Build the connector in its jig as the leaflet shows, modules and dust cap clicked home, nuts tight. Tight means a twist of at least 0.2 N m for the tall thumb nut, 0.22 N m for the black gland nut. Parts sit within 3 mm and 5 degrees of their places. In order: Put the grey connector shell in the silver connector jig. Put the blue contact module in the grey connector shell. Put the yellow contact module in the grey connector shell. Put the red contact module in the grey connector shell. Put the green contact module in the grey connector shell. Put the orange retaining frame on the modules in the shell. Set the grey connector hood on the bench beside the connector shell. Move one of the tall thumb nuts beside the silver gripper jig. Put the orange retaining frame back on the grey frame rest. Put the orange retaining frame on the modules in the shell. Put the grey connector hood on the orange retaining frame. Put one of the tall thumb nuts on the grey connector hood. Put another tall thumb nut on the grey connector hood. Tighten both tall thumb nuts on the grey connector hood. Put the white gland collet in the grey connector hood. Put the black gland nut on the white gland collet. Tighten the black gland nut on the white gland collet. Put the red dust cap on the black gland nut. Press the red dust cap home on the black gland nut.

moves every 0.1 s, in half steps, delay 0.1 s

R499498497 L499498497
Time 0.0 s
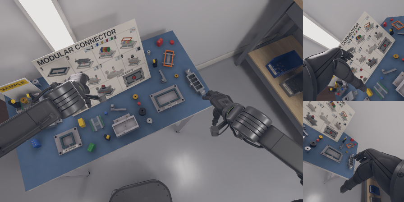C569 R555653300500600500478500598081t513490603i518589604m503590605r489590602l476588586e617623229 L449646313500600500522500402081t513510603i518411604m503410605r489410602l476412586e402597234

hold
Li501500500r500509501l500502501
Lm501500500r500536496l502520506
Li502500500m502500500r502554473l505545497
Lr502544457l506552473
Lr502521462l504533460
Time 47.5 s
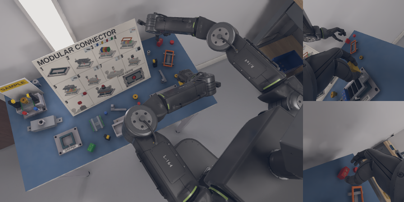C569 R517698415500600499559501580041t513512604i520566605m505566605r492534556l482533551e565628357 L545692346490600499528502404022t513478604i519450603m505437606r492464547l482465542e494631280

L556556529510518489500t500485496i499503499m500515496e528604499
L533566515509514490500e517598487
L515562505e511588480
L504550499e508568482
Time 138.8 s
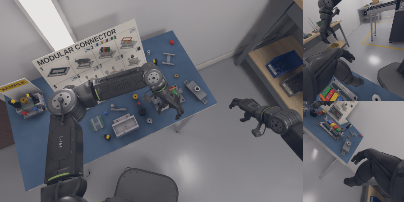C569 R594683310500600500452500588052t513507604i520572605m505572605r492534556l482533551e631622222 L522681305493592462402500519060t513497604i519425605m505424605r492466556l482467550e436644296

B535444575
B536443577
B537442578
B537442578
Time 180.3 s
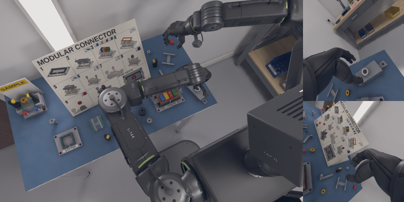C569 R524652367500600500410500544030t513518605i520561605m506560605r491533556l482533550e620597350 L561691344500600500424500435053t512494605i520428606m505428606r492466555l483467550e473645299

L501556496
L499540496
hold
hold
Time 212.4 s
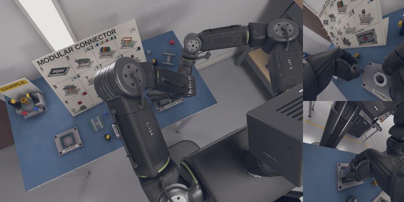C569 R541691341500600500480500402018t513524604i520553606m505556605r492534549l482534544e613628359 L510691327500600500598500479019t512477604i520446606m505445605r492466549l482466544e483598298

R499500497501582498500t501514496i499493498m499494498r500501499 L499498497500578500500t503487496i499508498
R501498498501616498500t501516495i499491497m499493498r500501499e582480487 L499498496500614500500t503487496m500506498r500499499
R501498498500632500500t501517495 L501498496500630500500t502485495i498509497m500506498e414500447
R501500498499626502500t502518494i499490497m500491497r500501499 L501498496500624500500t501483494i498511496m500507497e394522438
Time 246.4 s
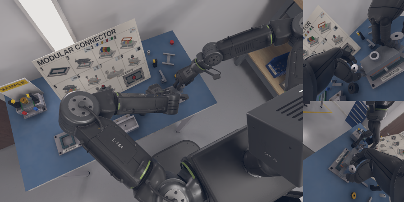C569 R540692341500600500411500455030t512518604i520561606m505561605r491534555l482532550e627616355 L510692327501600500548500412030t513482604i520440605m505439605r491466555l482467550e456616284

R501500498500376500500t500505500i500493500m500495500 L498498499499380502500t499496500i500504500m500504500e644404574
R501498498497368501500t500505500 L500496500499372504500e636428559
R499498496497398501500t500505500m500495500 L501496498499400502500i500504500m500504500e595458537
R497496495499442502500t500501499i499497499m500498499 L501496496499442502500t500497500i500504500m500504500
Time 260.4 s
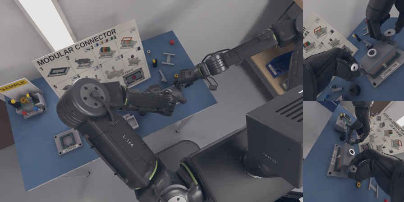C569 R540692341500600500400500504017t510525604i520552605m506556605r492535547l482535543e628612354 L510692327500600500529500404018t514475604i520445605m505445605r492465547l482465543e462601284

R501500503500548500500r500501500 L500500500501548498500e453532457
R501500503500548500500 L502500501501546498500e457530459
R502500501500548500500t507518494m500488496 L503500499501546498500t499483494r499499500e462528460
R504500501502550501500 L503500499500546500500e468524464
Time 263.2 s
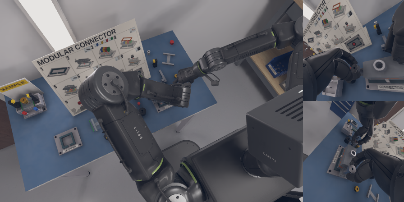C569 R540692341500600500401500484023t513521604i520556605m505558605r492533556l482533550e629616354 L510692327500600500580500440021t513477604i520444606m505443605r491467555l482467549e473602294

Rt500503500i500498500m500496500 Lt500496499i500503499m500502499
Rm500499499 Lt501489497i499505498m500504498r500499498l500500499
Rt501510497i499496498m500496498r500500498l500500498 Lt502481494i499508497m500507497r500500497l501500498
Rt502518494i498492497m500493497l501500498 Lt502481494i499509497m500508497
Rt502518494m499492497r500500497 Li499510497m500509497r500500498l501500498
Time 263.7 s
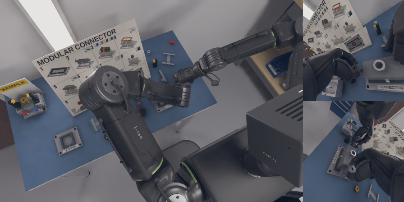C569 R540692341500600500401500484020t513523604i520555605m505556605r492533555l482533550e629616354 L511692327500600500580500440018t513476604i520446605m505444605r491466554l482467549e473602294

Ri499490498m499491497l501500498 L499498497500506500500i498510497r500500498l500500498e501490496
Rr500500498 L499498497500546500500r500500498e488478479
R501498498500502500500r500500498l500500498 L501498498500584500500t501482494r500500498l500500498
R501500496500516500500r500500498l500500498e508514501 L499500496500592500500
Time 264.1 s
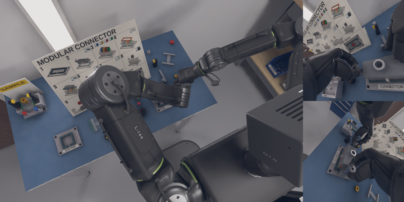C569 R540692341500600500401500484018t512525604i520555605m505555605r492533553l483533547e630616354 L511692327500600500575500434017t514475604i520447605m505445605r491466551l482467546e473601293

R499502496500530500500e512530502 L499500496500576500500t499481493r500499498l501499498e449500456
R501502498500542500500i498491497r500500498l500500498 L501502496500560500500e448516460
R500502500502546501500 L501502498500552500500t496482494r500499498l500499498e445528461
R500502500502548501500 L501502498500548500500e445532461
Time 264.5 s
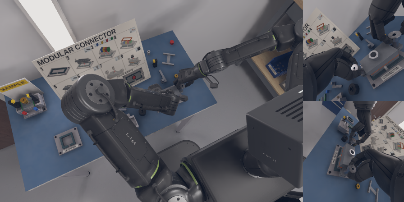C569 R540692341500600499400500497017t511525604i520554605m505555605r492533550l482533545e631619354 L510692327500600500537500407016t517475604i520447605m505446605r492466549l482466544e465599286

R500502500502548501500t506517494r500501498l500501499 L501502498501548498500t495482494e447534457
R500502500500548500500 L501502498501546498500e451534457
R499500502500548500500 L501502498500548500500t493482494r500499499l500499500e455532458
R501500503500548500500 L501502498500548500500e461530460
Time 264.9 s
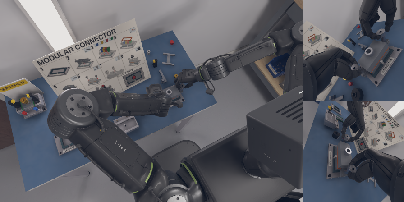C569 R540692341500600500403500525017t511525604i520553605m505556605r492534548l482534544e632624355 L510692327500600500509500400016t517475604i519446605m505446605r492465548l482466543e456604279

R501500503502548501500 L501502498500548500500e464526461
R501500503502550501500 L501500498500548500500e473522466
R503500503500548500500t507517495i498494498m500489496r500501499l500501499e468504508 L500500500500544500500t491482493r500499500e480516472
R503500503500534500500 L502500501501532498500
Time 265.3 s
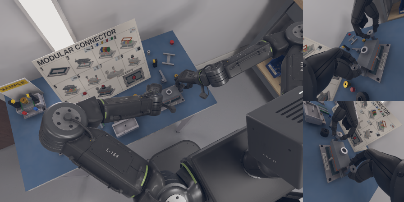C569 R540692341500600500413500550016t509525603i520552605m505557605r492534548l482534544e629628356 L510692327499600500481500402016t518475604i519446606m505446605r492464547l482465543e450609272

Rt510516495
L503502499t489483493
Rt511517495r499501500
hold
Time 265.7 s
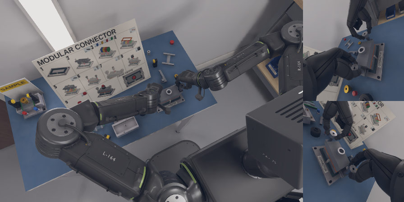C569 R540692341499600500421500562016t508526603i521552605m506557605r492535547l482535543e626627357 L510692327500600501468501405016t518475604i520446606m504446605r492464547l482465543e448610270

Rt512517495
R503500503501496498500t506508498i499497499m499494498 L501500498498496499500t494491498i500505499m501504499e498510499
R503498503501486498500t499500500i500499500m500499500r501499500 L501498498497484501500t501500500i499500500m500501500e494524500
R504498501501460498500t499499500i500501500m500501500 L501498498497458501500t500501500i500499500m500499500
R504498501501426498500t500499500i499502500m500502500 L503500499500424500500t500502500i499498500m500498500
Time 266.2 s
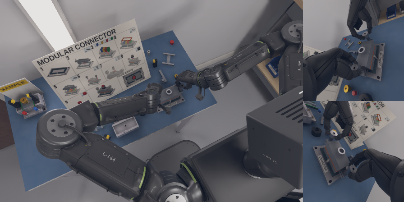C569 R540692341500600500419500559018t509525604i521553605m505557605r491536547l482535543e626627357 L510692327500600500471500404017t518475604i520445606m505445605r492464547l482465543e448611270

R504500499500402500500t500498500i499502500m500502500e532454487 L503500499500402500500t499502500i500498500m500498500e529526560
R503498499499394502500t500498500i500502500m500503500 L503498499502396501500t499503500i500497500m500497500e549506577
R502496501499402504500t500496500i500503500m500503500 L503498499502402501500t498504500i500495500m500496500r500502502l500501502e571474586
R499492504501432504500 L503496499501430503500t496504500r500501503
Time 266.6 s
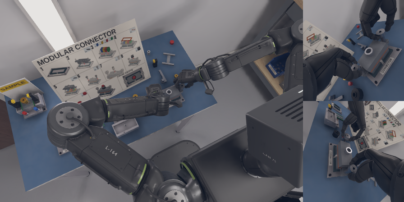C569 R541693341502600500401502514023t508523604i521556605m505560606r492535547l482535543e631621355 L510692327501600499520499402023t518478604i520443606m505443605r492464547l482465543e451616277

R496492505501464504500m501500500 L501496498501462503500i500498499m501498500r500502506l500502504
R497496501t502498500i500501500m500499500r499500503l500499503 Lt497502500l500500503
Rt504502501i499499501m500497500r499499508l501498507 Lt498497500i500504500m501502500r500501505l501501505
Rt504504501i499496501m499494500 Lt498495500m500505500
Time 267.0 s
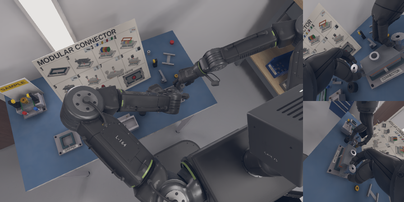C569 R541692341500600500401500484028t509520604i521559605m506561606r492535548l482535543e629614354 L511692327500600500548500413030t514482604i520439605m505440605r492466553l481467547e458613285

Ri499495500 Lt499495500i500504500
Rt501505500i500494500m500494500r500500502l500500502 Lt500496500i500506500m500505500
Rt501503499i500496499m500498499 Lt500496500m500501500
Rt501510497i499493498m500495498r500500499l500500499 Lt500496499i500502499m500502499l500500499
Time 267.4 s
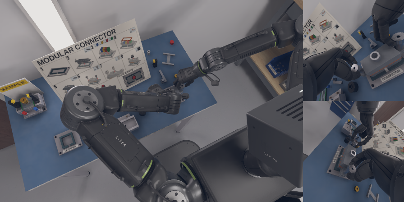C569 R540692341500600500401500484021t512523605i520556606m505556606r491534555l482533550e629614354 L510692327500600500549500413021t513478605i520444605m505444605r492466555l482467550e458613286

Rt502517494i498490496m500492496r500500497l500500498 Lt501490497i499503498m500504498r500500498l500500498
Rt502519493i498489496l501500498 Lt501487496i499505498m500506498
R501498496500502500500t502519494i499488497m500491497r500500498l501500498 Lr500500497l501500498e504492501
R501500496500514500500i499488497r500500498l501500498e506516500 L501500498500514500500t501487496i499507498m499507497l501500498e502482494
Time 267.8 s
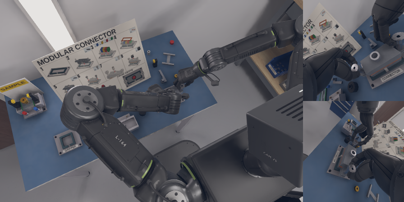C569 R540692341500600500401500484018t512525604i520555605m505555605r491534553l482533548e629614354 L510692327500600500549500413019t512476604i520444605m506444605r492466554l482467548e458613286

R501500496500528500500r500500498e516532501 L501500498500528500500r500500498
R501502496500540500500r500500498l500500498 L501502498500540500500t502486496r500500498l500500498
R501502498500546500500 L501502498500546500500r500500498l500500498e478490470
R501502498500548500500t505519494m499491496r500500498l500500498 L501500498500548500500t500486496i500507498m501506498r500500498
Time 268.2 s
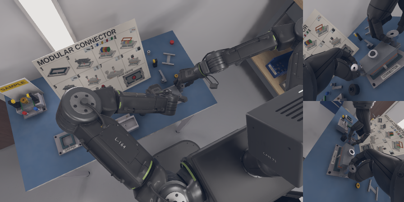C569 R540692341500600500400500500017t509525604i521553606m506555605r492534551l482533546e631618354 L510692327500600500534500406018t514476604i519445605m504445604r492467551l483467546e457610283

R501502498500548500500 L501500498500548500500r500500498l500500498e472502463
R500502500502548501500t509519494r500501498l500501498 L503500499501548498500t497489497r500500498e467516460
R500500500502548501500 L500500500501548498500t497487496m500507498r500499498l500499499e466524457
R500500500502548501500t511519494m499489496 L498500499501546498500t497485495i499506498m500509497l500499499
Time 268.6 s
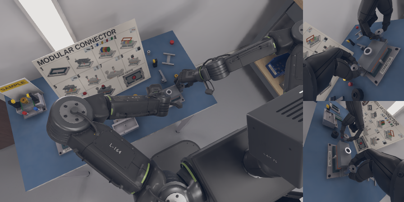C569 R540692341500600500404500527017t508525604i521552606m506556605r492534549l482533544e631623355 L511692327500600500506500400016t516475604i520447604m505445605r492467549l482467544e453610278

R501500503500550500500 L498500499502546501500t496484494i499507498e474516464
R503500503500550500500i497492497m499488495r500501499l500501499 L500500500502546501500r499499499l500499499e477516467
R503500503500548500500 L500500500500546500500t493485495e480516470
R504500501500534500500 L501500498500534500500t492485495i498508498
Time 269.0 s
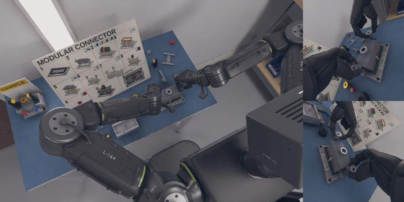C569 R540692341500600499415500553016t510525604i521551605m505557606r492535548l482534543e628627356 L510692327500600500479500402015t518473603i520446605m505445605r492465548l482466543e448613271

R503500503502520501500
Rt511518494r500501499 L503500499t489486495i498509498r500499499
hold
R506500502501502498500 Lt488487494i499510497m500510496
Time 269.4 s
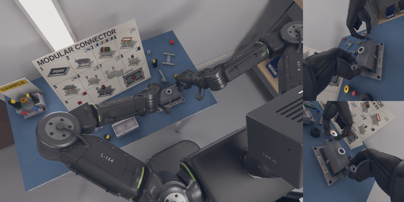C569 R540692341499600500421499562016t509526604i521551605m505557606r492536547l482535543e626628357 L510692327500600501468500405015t519472604i519445605m505445605r491465547l482465543e447614269

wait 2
Rt512518493m500486494
R504500501500498500500t507510497i498496498m500492497 L501500498500496500500t494493498i500504499m501505498
R504498501501488498500t501501500i500499500m500499500 L501498498500486500500t500499500i500501500m500501500
R504498501501464498500t500499500i500501500m500501500 L501498498500462500500t500501500i500499500m500499500
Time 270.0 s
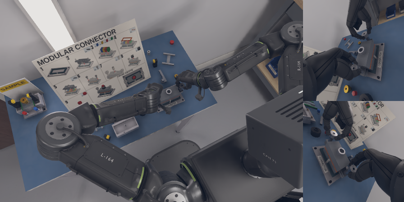C569 R540692341499600500421500561017t510526604i521552605m505558606r492536547l482535542e626628357 L510692327500600500470500405015t518473603i520446605m504445605r491464547l482465543e447614269

R504500501501428498500t500498500i500501500m500501500e535468488 L501498498500428500500t500501500i499498500m500498500
R504500499500402500500t500498500i499502500m500502500 L501498498500402500500t499502500i499498500m500498500e529528560
R504498501500392500500t500498500i500502500m500502500 L503498499500394500500t499502500i500497500m500497500e548504579
R501496503499400502500t501495500i499507499m500504499r500500501l500500502e494440492 L503498499502400501500t499503500i500497500m500497500e570470588
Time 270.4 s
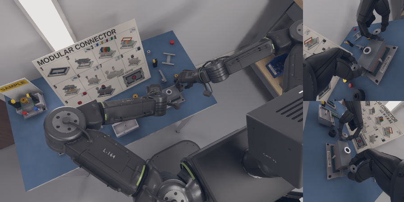C569 R541693341502600500403502523022t510523604i521555606m505560606r492536547l482535542e630624355 L510692327500600500511499401020t519476604i520444605m504443605r491464547l482465543e448618273

R498494506499430504500t502495500i499507499m500501499r500498505l500499502 L502498501501428503500e560462568
R497494503499462504500r500499504l500498505
Rt502498500i499502500m500499500r500499506l500499503 Lt498501500i500499500r500501502l500501502
Rt501502501i500499501m500498500r500499505l501499505 Lt494501501i500502500m501502500r500502509l501502507
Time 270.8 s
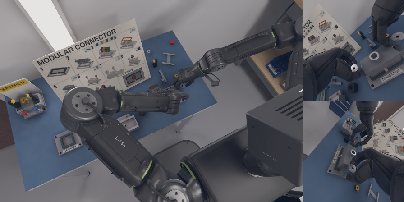C569 R541692341501600500401501485031t511518604i520562605m505562605r492535551l482533546e629616354 L511692327500600500548500412025t518478604i520441605m504440605r491464547l482465543e457614285

Rt501505501i500493501m500495500 Lt495498501i500505500m501505500
Rt501505500i500490500
Rt500506500i500494500m500495500 Lt499496500i500505500m501505500l500500502
Rt500505500m500495500 Lt500497499i500501499m500501499
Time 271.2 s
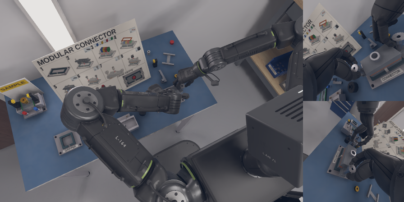C569 R540692341501600500401501484022t513522605i520555606m505557605r492534555l482533550e629616354 L510692327500600500549500413021t513478605i520445605m505444605r491466555l482467550e458613285

Rt500500499m500497500 Lt501488497i499505499m500505498r500500498l500500499
Rt501508497i499494498m500497498 Lt502480493i499508497m499508496l500500498
Rt502515495i498491497m500494497r500500498l500500498 Lt502478492i499510497m500510496r500500497l501500498
R501500498502502501500t502516495i499491497 Lt502478492i499511496m500510496l501500498
R501500496500514500500r500500497l501500498 L501498498500514500500i498511497r500500498l501500498e498484493
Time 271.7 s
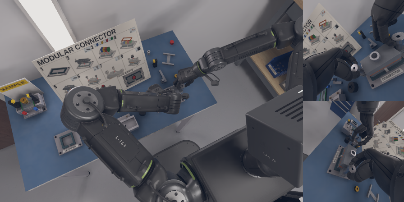C569 R540692341501600500401501484019t512524604i520555605m505555605r492534555l482533549e629616354 L510692327500600500548500413018t513476604i520446605m505445605r491466553l482467548e458613285

R501500496500528500500i499491498l501500498e512522502 L501500498500528500500r500500498
R501500496500540500500r500500498 L501500498500540500500r500500498l500500498
R501502498500546500500t503515496m500493498r500500498l500500498 L501500498501546498500e479488468
R501502498502548501500t505517495i498490497m500492497r500500498l500500498 L501500498501548498500r500500498l500500498
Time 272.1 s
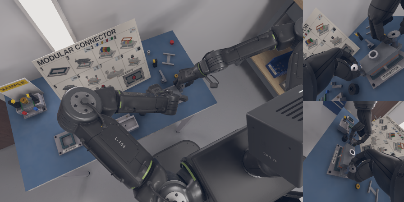C569 R540692341501600500400501497018t511524604i521554605m505555605r492533552l483533547e631618354 L510692327500600500537500407017t514475604i520446605m505445605r492467551l483467546e457611283

R500500500502548501500t507520493i498489496m499491496r500500498 L501500498500548500500
R500500500502548501500t508521493m499490496r500500498l500501498 L503500499500548500500t497486496i499507498m500507498r500499498l500499498e474504464
R500500500500548500500r500501498 L501500498500546500500e469516460
R502500501500548500500m500489496 L500500500501546498500t496484495i499508497m500509497e466524457
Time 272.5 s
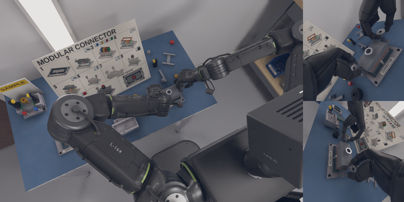C569 R540692341501600500403501524016t511525604i521552605m505556605r492533550l483533545e631624355 L511692327500600500510500400016t517474604i520447605m505445605r492467549l482467544e453610278

R501500503499548502500 L498500499500546500500t496482494i499509497m500510496r500499499l500499499e469526460
R501500503502550501500m499487495r499501499l500501499 L498500499500548500500t495482493i499510497m500510496
R503500503502548501500 L501500498500546500500t493482493m500510496e482508471
R503500503502536501500t510519493i498493497m498486494 L501500498501534498500i498511496r500499499l500499500
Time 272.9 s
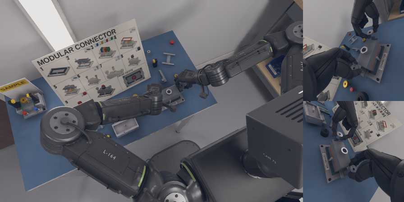C569 R540692341500600499413500550015t509526604i521551604m506557605r492534548l482534544e629627356 L510692327500600500482500402014t519473604i520446605m504446605r492465548l482466543e448613271

Lt490484494
hold
Rt513519493i497493498r500501499 L501500498500502500500
Lt488485494m501511495
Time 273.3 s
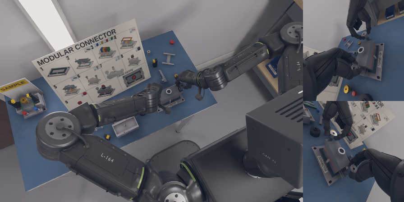C569 R540692341499600500422499562015t508527603i522551604m505557605r491535548l482535543e626629357 L510692327500600500468500405013t520472603i520447605m504446605r492464547l482465543e447613269

hold
Rt507510497i498495498m500492497 Lt494492497i499505498m501506497
Rt500501500i500499500m500499500 Lt500499500i500501500m500501500
Rt499499500i500501500m500501500 Lt500501500i500499500m500499500
Rt500499500i500502500m500501500 Lt499502500i500499500m500499500
Rt500499500i500502500m500502500 Lt499502500i500498500m500498500
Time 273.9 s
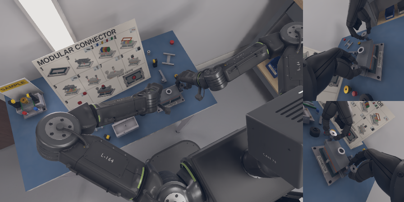C569 R540692341499600500422499562018t508525604i522552605m505558606r491536547l482535543e626629357 L510692327500600500468501405015t521473604i520446605m503444605r492464547l482465543e447613268

Rt500498500i500502500m500503500 Lt499503500i500498500m500497500
Rt502494500i499505500m500504500r500499503l500499502 Lt496507501i500495500m501495500r500501502l500500501
Rt504493501i499506500m500501500l500499504 Lt493508501m501497500r500502505l501502504
Rt504495501i498505500r500499506 Lt491508500m501498500r500500504l500501503
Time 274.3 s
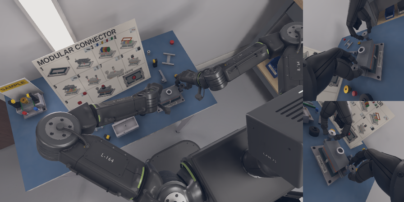C569 R540692341499600500422499563024t509522604i522556605m505562606r492535547l482534543e626629357 L510692327500600500468500405023t520477604i520443605m504441605r492465547l482465543e446614268

Rt502498500i498502500 Lt495503500m501500500r500500502l500502504
Rt501500500l501499503 Lt498500500r500500502l500501503
Rr500500502 Ll501501503
Rr500500502
